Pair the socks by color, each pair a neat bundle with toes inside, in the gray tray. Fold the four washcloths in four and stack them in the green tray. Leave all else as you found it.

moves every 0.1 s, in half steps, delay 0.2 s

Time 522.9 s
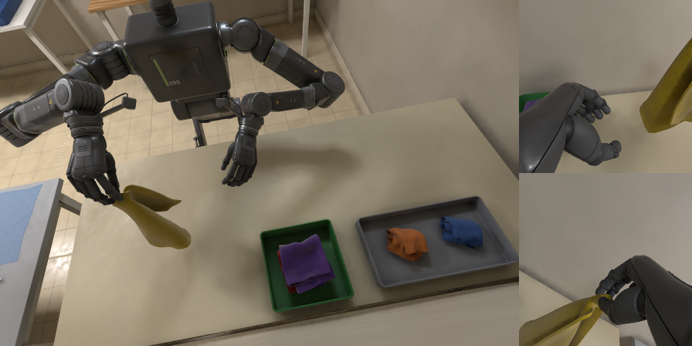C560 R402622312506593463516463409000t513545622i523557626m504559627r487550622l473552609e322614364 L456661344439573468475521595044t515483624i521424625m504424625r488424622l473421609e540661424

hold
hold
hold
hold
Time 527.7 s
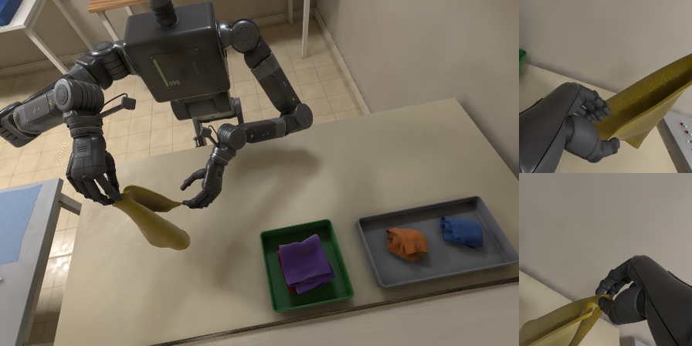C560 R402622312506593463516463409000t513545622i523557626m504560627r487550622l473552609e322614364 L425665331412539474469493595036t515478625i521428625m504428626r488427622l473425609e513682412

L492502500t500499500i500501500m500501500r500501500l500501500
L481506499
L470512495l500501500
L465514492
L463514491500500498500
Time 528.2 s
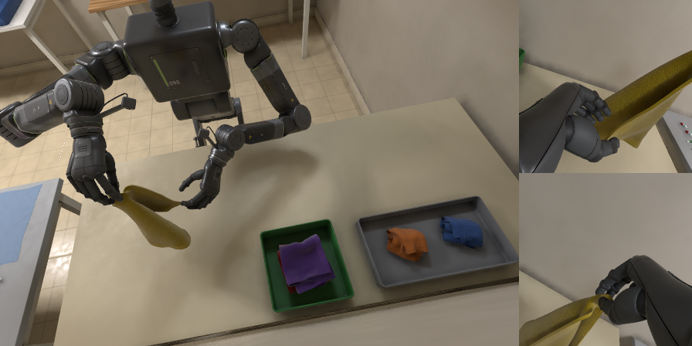C560 R402622312506593463516463409000t513545622i523557626m504559627r487550622l473552609e322614364 L424666330412539474469493595034t515477625i521429625m504428626r488428622l473426609e512683412

L463514493
L467514492e474504488
L472512495t500496500i500502501m500503500r500503500l500503500
L481506497t500494500i500504501m500506500r500505500l500505500
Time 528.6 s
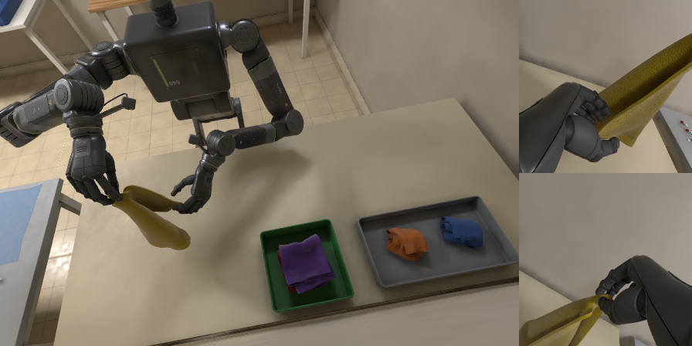C560 R402622312506593463516463409000t513545622i523557626m504559627r487550622l473552609e322614364 L416670328412540474469493595034t515477625i521429625m504429626r488428622l473426609e505686409

L490502500i500505500r500505500l500505500
Lt500495500i500507500m500506500r500505500l500505500
Lt500495500i500507500m500506500r500505500l500505500
L500498502t500495500i500507500m500506500r500505500l500505500
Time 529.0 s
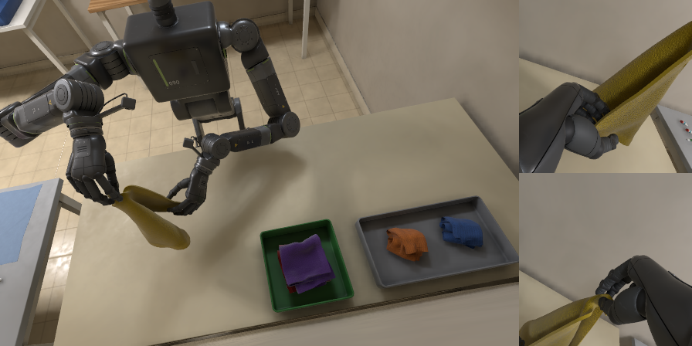C560 R402622312506593463516463409000t513545622i523557626m504560627r487550622l473552609e322614364 L412671327412540474469493595023t515472625i521433626m504434626r488434622l473431609e501686408

Lt500495500i500507500m500506500r500505500l500505500
L500498502t500495500i500507500m500506500r500505500l500505500
Lt500495500i500507500m500506500r500505500l500505500
Lt500495500i500507499m500506500r500505500l500505500
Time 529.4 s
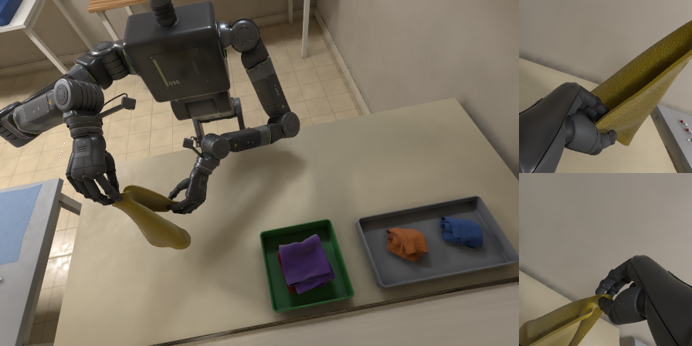C560 R402622312506593463516463409000t513545622i523557626m504560627r487550622l473552609e322614364 L412671327412540474469493595009t515466625i521442626m504442626r488440622l472438609e501686408

Lt500494500i500508498m500506500r500505500l500505500
Lt500493499m500506499r500505500l500505500
Lt500492499m500505499r500505500l500505500
Lt501484494i499510496m500505497r500506500l500506500
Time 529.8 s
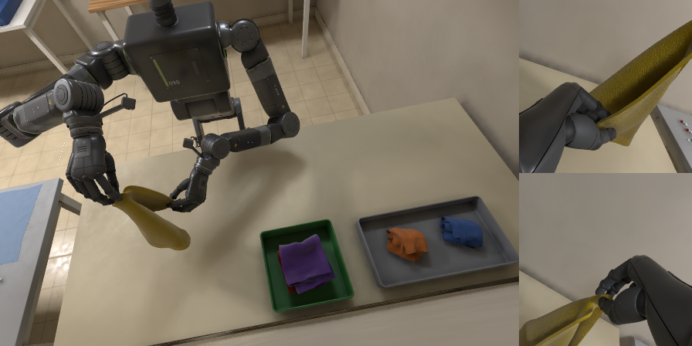C560 R402622312506593463516463409000t513545622i523557626m504559627r487550622l473552609e322614364 L412671327412540474469493595000t515463626i522448626m504449626r488446622l472444609e501686408

Lt503471488i498516493m501508495
Lt504463481i497521490m501511494
hold
Li493520491m502509495
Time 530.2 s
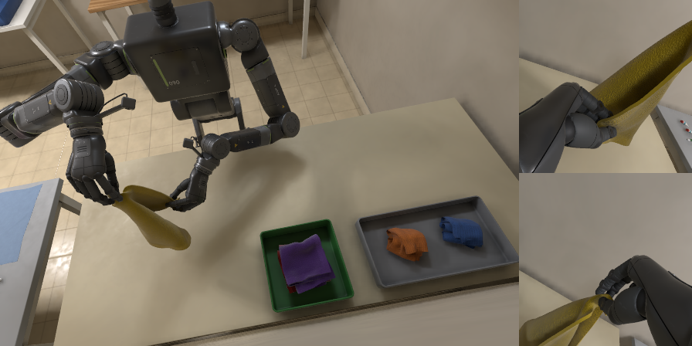C560 R402622312506593463516463409000t513545622i523557626m504559627r487550622l473552609e322614364 L412671327412540474469493595000t517460625i526449626m503451625r488453622l472451609e501686408

hold
hold
Lt504464482i496521490
Lm502509495
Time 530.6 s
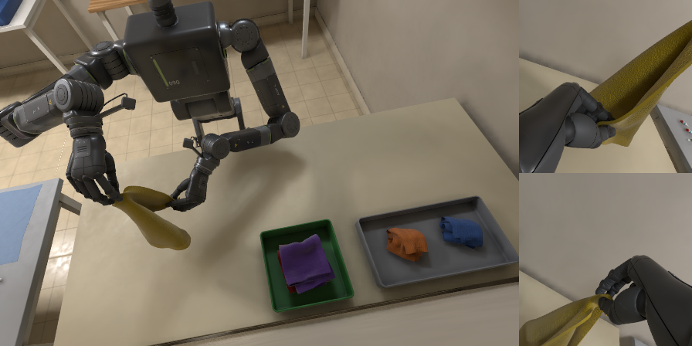C560 R402622312506593463516463409000t513545622i523557626m504559627r487550622l473552609e322614364 L412671327412540474469493595000t515460625i523449626m503452625r488453622l472451609e501686408

hold
hold
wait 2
L501498504
hold
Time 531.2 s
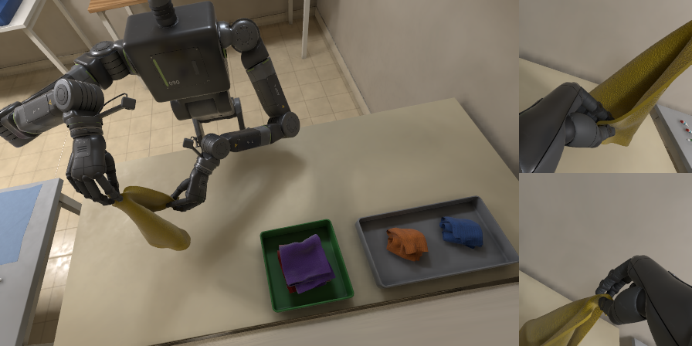C560 R402622312506593463516463409000t513545622i523557626m504559627r487550622l473552609e322614364 L412671327412540474469493595000t515459625i522448626m503452625r488453622l472451609e501686408

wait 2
R498498500502500500500 L508496500501502496500
R497500497 L514492497501504489500
R494500491504500501500 L521488493502504485500
R493502489506498500500 L522486490503504481500
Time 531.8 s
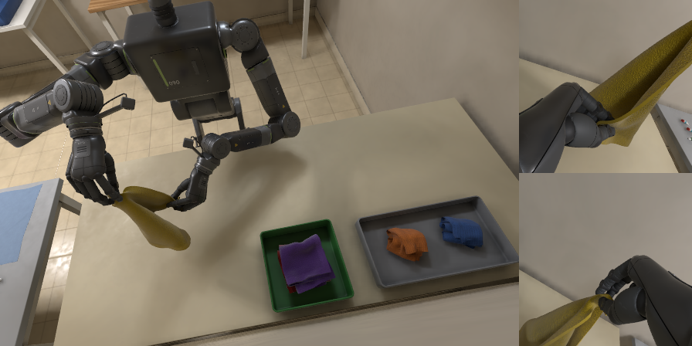C560 R402622312506593464516463408000t513545622i523557626m504559627r487550622l473552609e321614364 L413671327413541475469494595000t515459625i522448626m503452625r488453622l472451609e502686408

R491502490506498500500 L526486489503506479500
R491504490506498500500 L528484487502506477500
R489504488507498502500 L530484486502506477500
R491504488507498502500 L528482487502506477500
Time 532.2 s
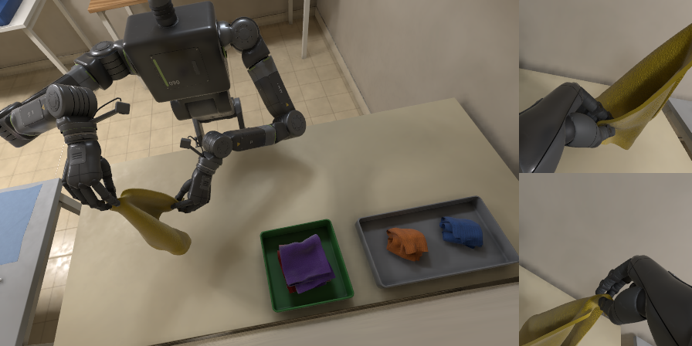C560 R400623310506594468517467407000t513545622i523557626m504559627r487550622l473552609e321614365 L418670324418553479472496596000t515459625i522448626m503452625r488453622l472451609e506680402

R490506486506498500500 L528484487505504478500
R490506486506498500500 L525482485505504478500
R486510487507498502500 L525482485502506477500
R486512487507498502500 L527480483502506475500
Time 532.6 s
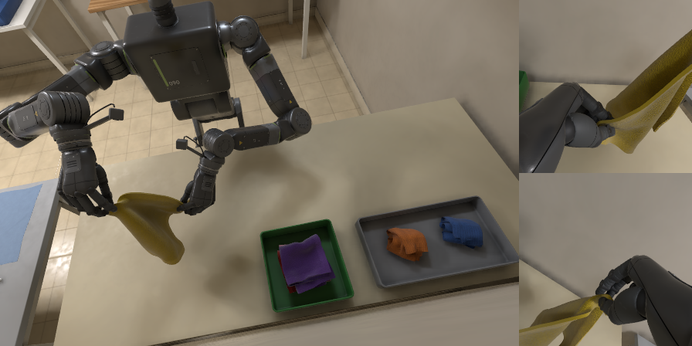C560 R398625307506596473518472406000t513545622i523557626m504559627r487550622l473552609e320615365 L424667321427566483475497597000t515459625i522448626m503452625r488453622l472451609e510672396

R486516487507498502500 L527480483502506475500
R486516485506498500500 L526476481502506477500
R485518483506498500500 L524476482504506476500
R485520483509498502500 L526476481504506476500
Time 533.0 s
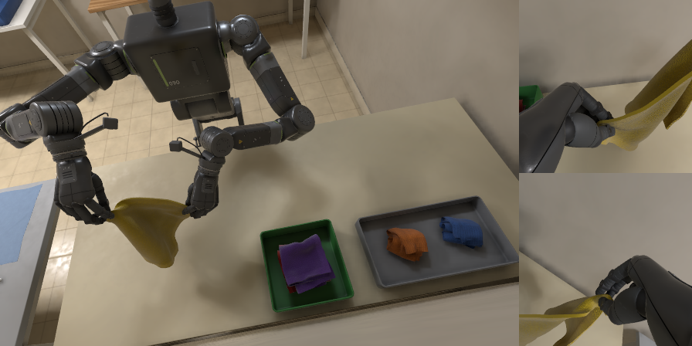C560 R395628304504597478520477405000t513545622i523557626m504559627r487550622l473552609e320616365 L429664318439578487478499598000t515459625i522448626m503452625r488453622l472451609e511663391

R490520486509498502500 L524476482502506475500
R492522485507498502500 L524476480502504475500e498452476
R497522486507498502500 L522476480502504477500
R499522486507498502500 L520476481502506477500
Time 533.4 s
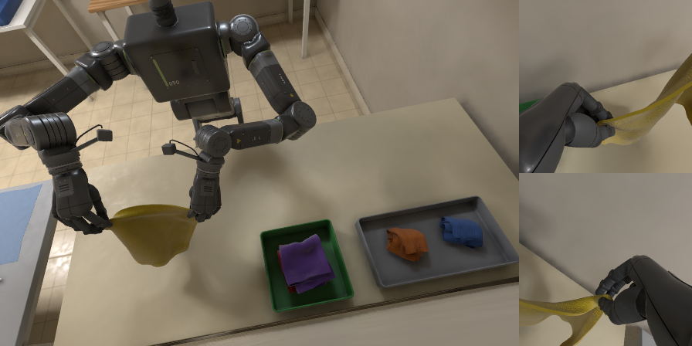C560 R392632300504598483522483404000t513544622i523557626m504559627r487550622l473552609e319618365 L434660314452587491483500598000t515459625i522448626m502451625r488453622l472451609e511655386

R503522487507498502500 L518478481504506476500
R503526487507498502500 L519476477504506474500
R504530484509498502500 L517476477504506474500
R504530484509498502500 L517476475501506473500
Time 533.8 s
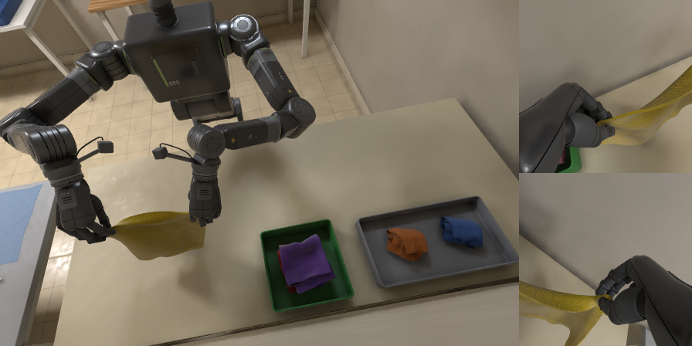C560 R392637297502599488523488404000t513544622i523557626m504559627r487550622l473552609e321620364 L439656309467594495486500599000t515458625i522448626m502451625r488453622l472451609e509645381

R504530484509498502500 L517476475502506475500
R505530486509498502500 L517476477502506475500
R505528486507498502500e515504492 L516478480502504477500
R505524488507498502500e515502492 L512480483503504479500
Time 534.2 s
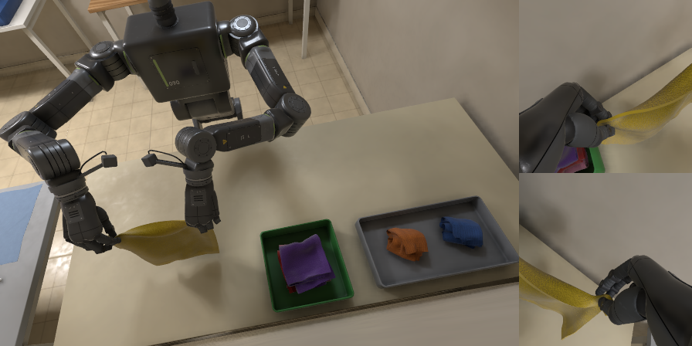C560 R392644293501600495525495403000t513544622i523557626m504559627r487550622l473552609e323622363 L443652304484599498491500600000t515458625i522447626m502451625r488453622l472451609e505637377

R504518491e509502496 L511484485502504483500
R503516495504500501500 L508486490501504487500
R501506498
L502494501500500498500
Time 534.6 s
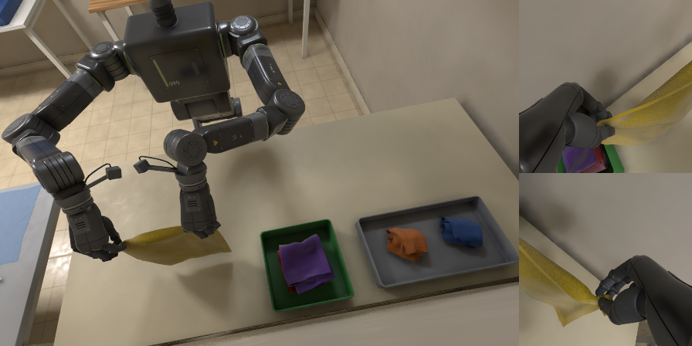C560 R393650291500600499526499403000t513544622i523557626m504559627r487550622l473552609e326623362 L446649300498600501494499600000t515458625i522447626m502451625r488453622l472451609e500630374

L502498501
hold
hold
hold
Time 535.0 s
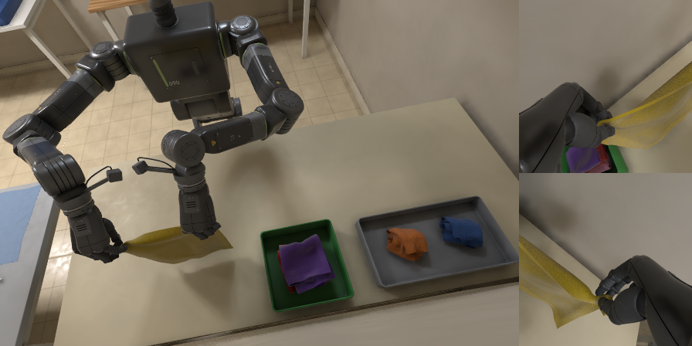C560 R393650290500600500526500403000t513544622i523557626m504559627r487550622l473552609e326623361 L446648299500600501494499600000t515458625i522447626m502451625r488453622l472451609e500629373

hold
hold
R503498503
hold
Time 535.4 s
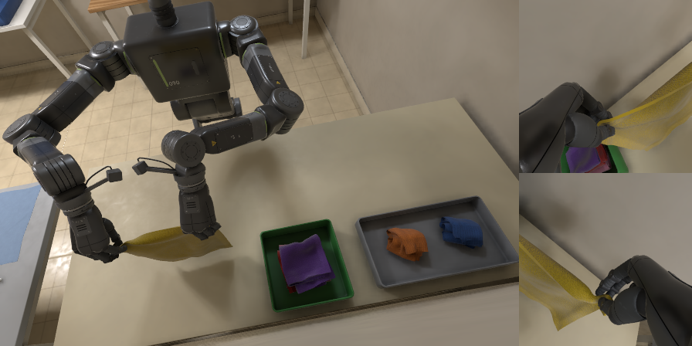C560 R393650290500600500526500403000t513544622i523557626m504559627r487550622l473552609e326623361 L446648299500600501494499600000t515458625i522447626m502451625r488453622l472451609e500629373

hold
hold
hold
hold
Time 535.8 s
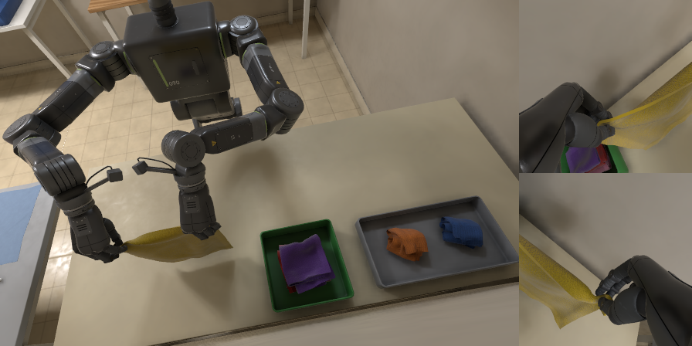C560 R393650291500600500526500403000t513544622i523557626m504559627r487550622l473552609e326623361 L446648299500600501494499600000t515458625i522447626m502451625r488453622l472451609e500629373

hold
hold
hold
hold
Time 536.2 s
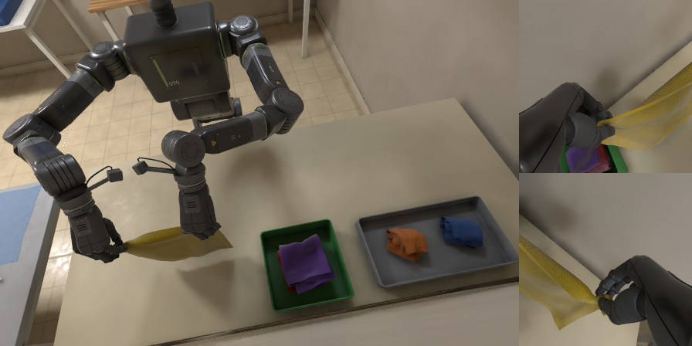C560 R393650291500600500526500403000t513544622i523557626m504559627r487550622l473552609e326623361 L446648299500600501494499600000t515458625i522447626m502451625r488453622l472451609e500629373

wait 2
R501504496 L501502498
R501512489 L502508491
R504520483500498500500 L504514484500500498500
R503524481 L505516480
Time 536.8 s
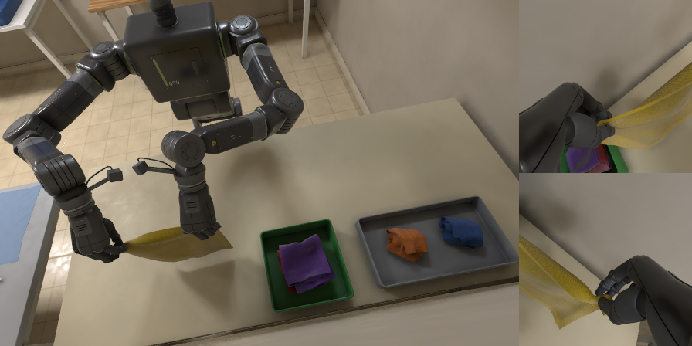C560 R393651290500600500526500403000t513544622i523557626m504559627r487550622l473552609e327623361 L446649299500600501494499600000t515458625i522447626m502451625r488453622l472451609e499629373

R503528481 L505516480
R504528484 L504518483498500500500
R503524489 L504518491
R501522498 L501518498
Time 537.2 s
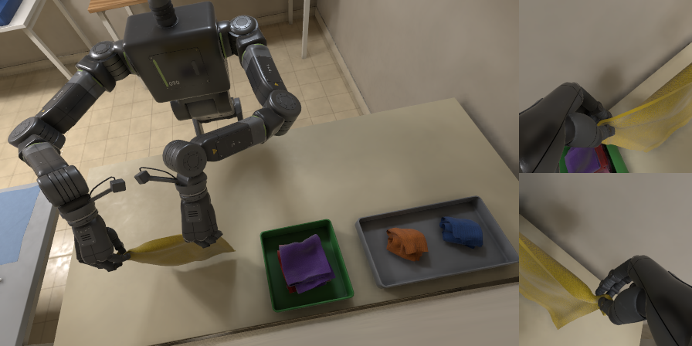C560 R394656286500600500527500404000t513544622i523557626m504559627r487550622l473552609e329625360 L447652295501600501494499600000t515458625i522447626m502451625r488453622l472451609e498630373

R500522508 L500518508
R498520517 L498520517
R498518523 L498518523
R496516526 L499516527
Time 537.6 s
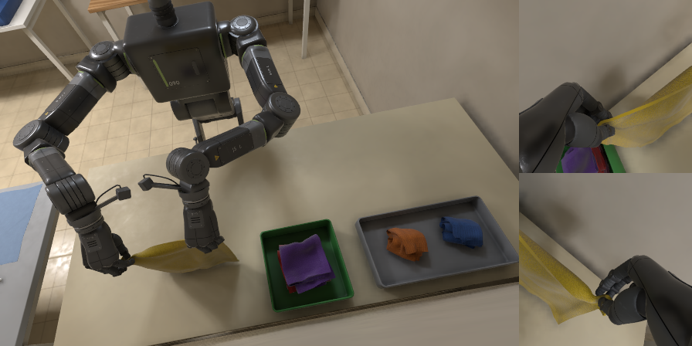C560 R394661285500600500527500404000t513544622i523557626m504559627r487550622l473552609e329628360 L447656294500600500494500600000t515458625i522447626m502451625r488453622l472451609e497632373

R498514532 L498514532
R496510534 L499512535e518508508
R495510538 L495510538
R494510541 L496510540
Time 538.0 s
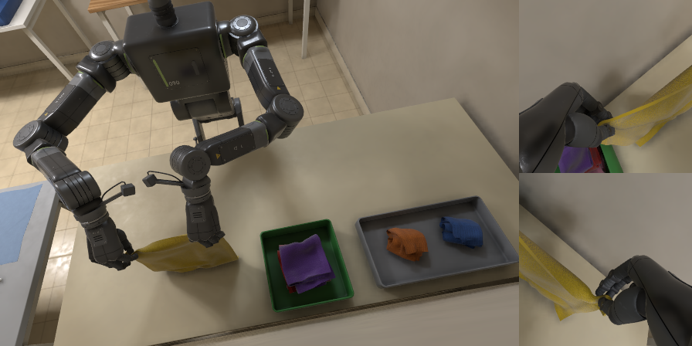C560 R393665289500600500527500404000t513544622i523557626m504559627r487550622l473552609e325630362 L446660298500600500494500600000t515458625i522447626m502451625r488453622l472451609e500636374

R494514543 L494514541
R494518541 L496518540
R496526540e475506516 L496526542
R496530540 L496532542
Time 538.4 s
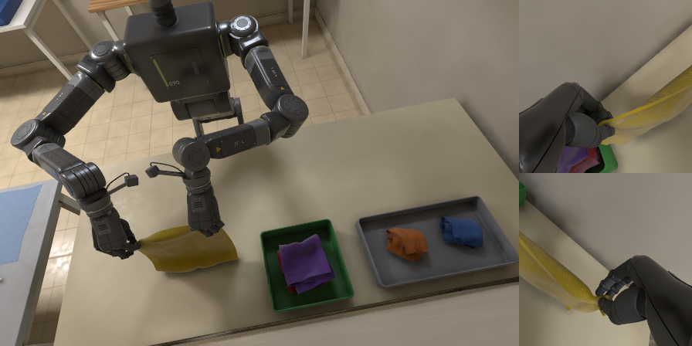C560 R392668297500600499527499404000t513544622i523557626m504559627r487550622l473552609e320632365 L445663306500600500494500600000t515458625i522447626m502451625r488453622l472451609e504638376

R497530538 L497530536
R498524532 L497526530
R498514517 L498514517
L500504508
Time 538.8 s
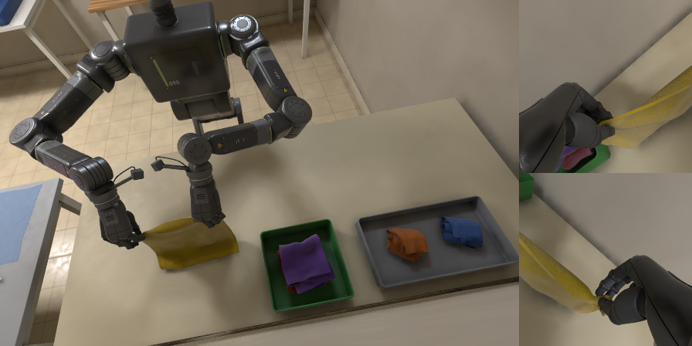C560 R391674304500600500527500404000t513544622i523557626m504559627r487550622l473552609e316634368 L444669313500600500494500600000t515458625i522447626m502451625r488453622l472451609e507643379

hold
hold
hold
R501496504
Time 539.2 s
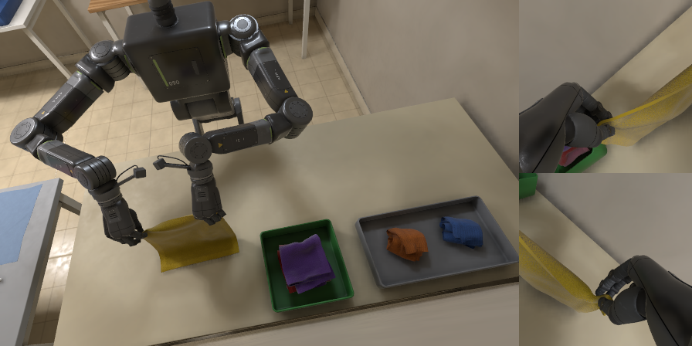C560 R390676306500600500527500404000t513544622i523557626m504559627r487550622l473552609e315635369 L443671316500600500494500600000t515458625i522447626m502451625r488453622l472451609e507644379

hold
hold
hold
hold
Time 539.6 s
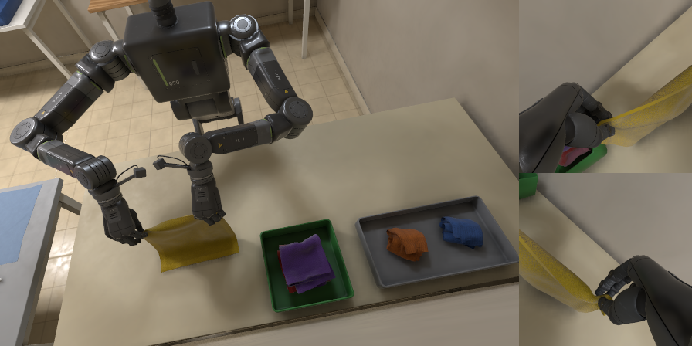C560 R390676307500600500527500404000t513544622i523557626m504559627r487550622l473552609e315635369 L443671315500600500494500600000t515458625i522447626m502451625r488453622l472451609e507644379

hold
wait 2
R501500504 L501500504
R500508510502500501500 L500510510502500501500
R499520519504500501500 L500520518504500501500
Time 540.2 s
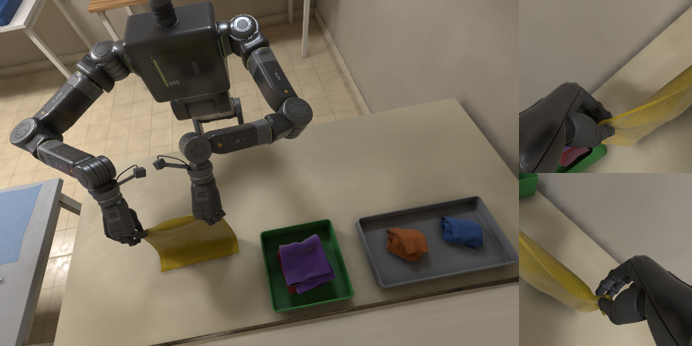C560 R390676306500600500527500404000t513544622i523557626m504559627r487550622l473552609e315635369 L443671315500600500494500600000t515458625i522447626m502451625r488453622l472451609e507644379

R497530530507498502500 L499530527506500500500
R496536534509498502500 L498536533508500500500
R497536536509500502500 L496538534508500500500
R494538534 L496536534506500500500
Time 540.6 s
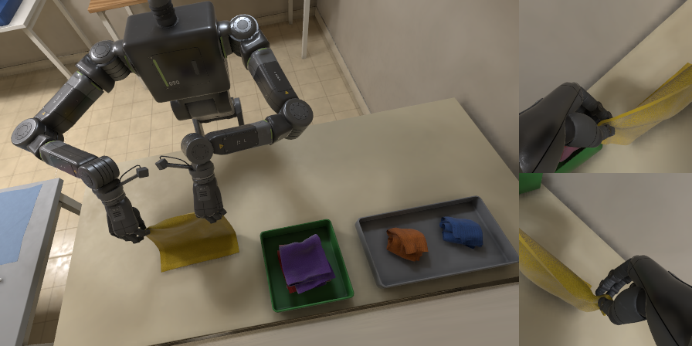C560 R390680311499600503527503404000t513544622i523557626m504559626r487550622l473552609e314636370 L443676319500600503494497600000t515458625i522447626m502451625r488453622l472451609e508646380

R494536534502500501500 L496536534e509518512
R495538536 L497538536e512518514
R497534536 L495536536
R497534536 L497534536
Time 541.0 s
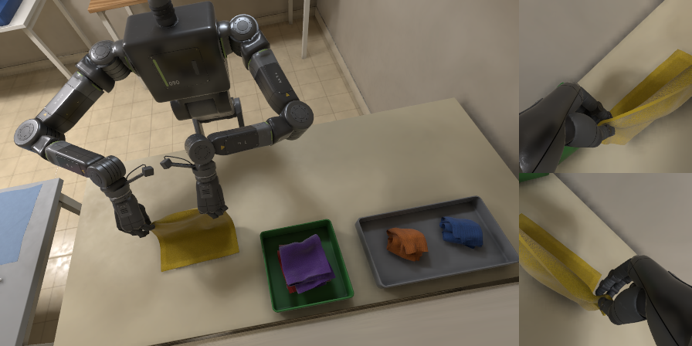C560 R389688317498600507527507404000t513544622i523557626m504559626r487550622l473552609e312639373 L442684326500600507494493600000t515458625i522447626m502451625r488453622l472451609e509651383

R497528530 L497528530
R498522523 L498522523
R499510513 L498512515
R500502506
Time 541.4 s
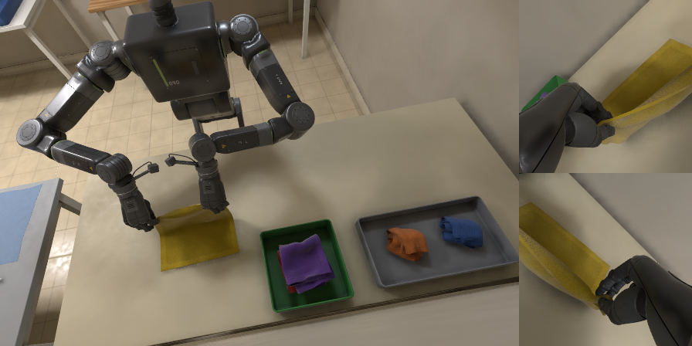C560 R388695323498600507527507404000t513544622i523557626m504559626r487550622l473552609e309642376 L441690332500600507494493600000t515458625i522447626m502451625r488453622l472451609e511655385

hold
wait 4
R502498501
hold
hold
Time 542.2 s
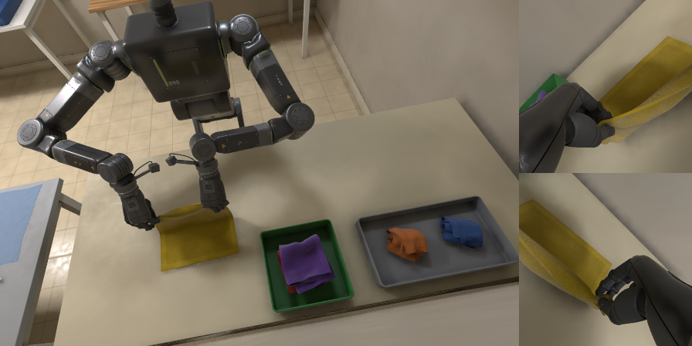C560 R387696324498600507527507404000t513544622i523557626m504559626r487550622l473552609e309643377 L440692333500600507494493600000t515458625i522447626m502451625r488453622l472451609e511656386

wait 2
R503498495504500501500 L505500495502500501500
R505500486507500502500 L507502486507500502500
R507502478509500502500 L509504479509498502500
R508506473509500504500 L509506477511498501500
R508506473511500503500e525494477 L508508475511498501500
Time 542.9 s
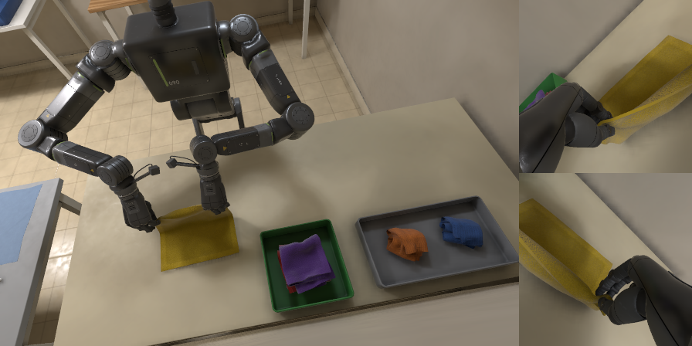C560 R388697322497599510527510404000t513544622i523557626m504559626r487550622l473552609e310643375 L441692331499599510494490599000t515458625i522447626m502451625r488453622l472451609e510656386

R508508473511500503500 L510508473511498501500
R507508471511500503500 L512512472511498501500
R507512471511500503500 L509514471513498501500
R508516467514500505500 L511520470515496501500
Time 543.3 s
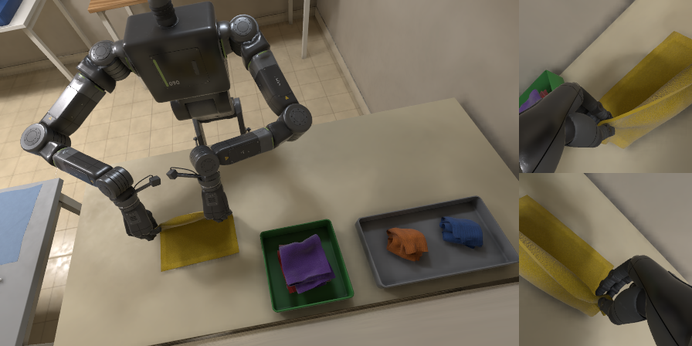C560 R389699317495598518527518405000t513544622i523557626m504559626r487550622l473552609e315642371 L442694326498598518492482598000t515458625i522447626m502451625r488453622l472451609e508655384

R508520467514500505500 L511522468515496501500
R510522467514498505500 L511526470513498501500
R509522469511498503500 L511526470513498501500
R507520471511500503500 L510526473513498501500
